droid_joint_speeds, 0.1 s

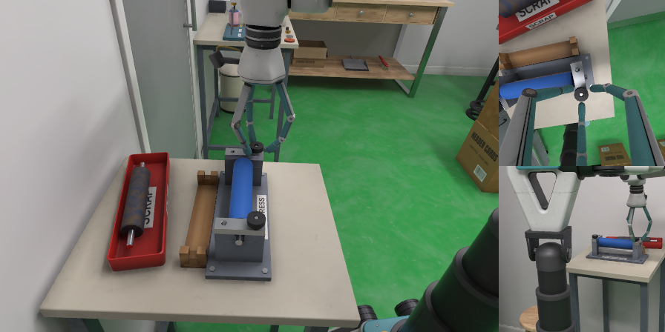R joints 80 60 -93 127 78 -83 -153, 464 -236 112, 0 0 -100, -76 -65 0, 38, tips 0 -25 199, 22 13 200, -22 13 200. Torso joints 453. Camera 569 295 468, -14 -79 -60, -99 14 3

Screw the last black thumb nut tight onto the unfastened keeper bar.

[0.00, 0.00, 0.00, 0.00, 0.00, 0.00, 0.00, 0.78, 0.000, 0.000, 0.000, 0.000, 0.000, 0.000, 0.000, 0.000, 0.000, 0.000]
